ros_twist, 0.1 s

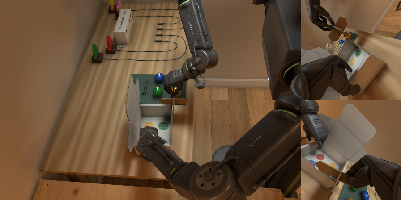R 419 -23 166, 7 -1 -100, 100 1 7, 0, tips 13 32 105, 21 42 106, 6 44 104, -8 36 47, -18 35 42. L 496 154 82, 26 0 -97, 1 100 0, 24, tips 13 -14 104, 13 -65 105, 5 -36 62, -9 -34 55, -18 -32 50. Base. Camera 344 646 983, 15 -61 -78, -99 -12 -10

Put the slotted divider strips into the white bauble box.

right_twist: {linear: {x: 0.032, y: 0.015, z: 0.000}, angular: {x: 0.06, y: 0.15, z: -0.04}}
right_gripper: {position: 0.000}
right_thumb: {thumb_x: 0.000, thumb_y: 0.000, thumb_z: 0.000}
right_index: {index_x: 0.000, index_y: 0.000, index_z: 0.000}
right_middle: {middle_x: 0.000, middle_y: 0.000, middle_z: 0.000}
right_ring: {ring_x: 0.000, ring_y: 0.000, ring_z: 0.000}
right_little: {little_x: 0.000, little_y: 0.000, little_z: 0.000}
left_twist: {linear: {x: -0.007, y: 0.061, z: 0.148}, angular: {x: 0.00, y: 0.00, z: 0.00}}
left_gripper: {position: 0.024}
left_thumb: {thumb_x: 0.000, thumb_y: 0.000, thumb_z: 0.000}
left_index: {index_x: 0.000, index_y: 0.000, index_z: 0.000}
left_middle: {middle_x: 0.000, middle_y: 0.000, middle_z: 0.000}
left_ring: {ring_x: 0.000, ring_y: 0.000, ring_z: 0.000}
left_little: {little_x: 0.000, little_y: 0.000, little_z: 0.000}
cmd_vel: {linear: {x: 0.000, y: 0.000}, angular: {z: 0.00}}
